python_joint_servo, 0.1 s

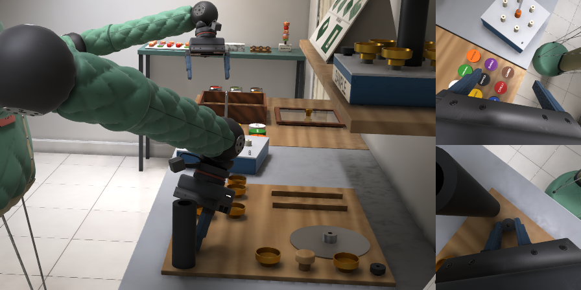R joints 116 49 -127 120 -78 93 11, 604 -303 29, -26 -35 -90, -80 61 0, 27. L joints 127 95 -110 109 117 -91 -56, 571 599 199, 12 -47 -88, -97 -25 0, 110. Torso joints 530. Base. Camera 712 -1442 547, -5 96 -27, 100 6 3
right.servo_j([2.033, 0.860, -2.220, 2.102, -1.370, 1.619, 0.188])
right.gripper.move(0.027)
left.servo_j([2.212, 1.659, -1.918, 1.910, 2.046, -1.590, -0.982])
left.gripper.move(0.110)
torso.move(0.530)
base.move(0.000, 0.000, 0.000)

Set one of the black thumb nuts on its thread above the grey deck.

right.servo_j([2.038, 0.862, -2.214, 2.104, -1.363, 1.621, 0.191])
right.gripper.move(0.014)
